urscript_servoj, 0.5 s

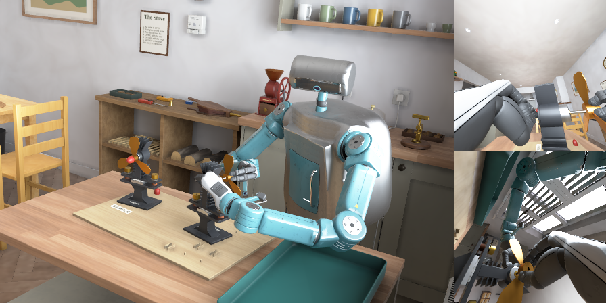R joints 49 23 -68 124 -41 -27 8, 485 88 182, 94 34 1, -31 84 45, 16, tips 15 29 124, 21 59 125, 4 62 125. L joints 54 39 -32 82 142 -50 -48, 595 136 186, 0 -93 -37, -57 31 -76, 0, tips 21 -44 80, 18 -47 124, 6 -43 74. Torso joints 199. Base. Camera 1107 1401 707, -40 -87 -29, -92 40 7
servoj([0.8513, 0.4009, -1.1850, 2.1567, -0.7075, -0.4677, 0.1337]) # right
rq_move(212) # right
set_thumb([0.015, 0.029, 0.124]) # right
set_index([0.021, 0.059, 0.125]) # right
set_middle([0.004, 0.062, 0.125]) # right
servoj([0.9458, 0.6826, -0.5536, 1.4251, 2.4718, -0.8754, -0.8418]) # left
rq_move(255) # left
set_thumb([0.021, -0.044, 0.080]) # left
set_index([0.018, -0.047, 0.124]) # left
set_middle([0.006, -0.043, 0.074]) # left
set_torso([0.199])
set_base([0.000, 0.000, 0.0000])

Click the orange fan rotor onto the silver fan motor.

servoj([0.8674, 0.3897, -1.1825, 2.1306, -0.6951, -0.4605, 0.1357]) # right
rq_move(251) # right
set_thumb([0.016, 0.055, 0.115]) # right
set_index([0.020, 0.043, 0.119]) # right
set_middle([0.004, 0.052, 0.121]) # right
servoj([0.9460, 0.6820, -0.5533, 1.4235, 2.4721, -0.8767, -0.8429]) # left
set_thumb([0.021, -0.044, 0.081]) # left
set_index([0.017, -0.048, 0.124]) # left
